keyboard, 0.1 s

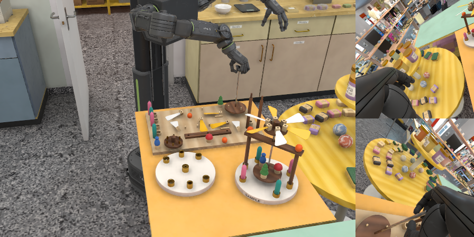R 272 689 1388, -2 100 -5, 94 0 -34, 6, tips 15 26 91, 15 52 91, 5 36 63, -8 34 56, -18 33 51. L 423 509 1500, 0 100 0, -74 0 67, 81, tips 13 10 103, 18 -89 104, 3 -90 105, -11 -90 102, -24 -88 86. Base. Camera 909, 0 56 83, 100 1 0

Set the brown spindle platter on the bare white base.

R> f1
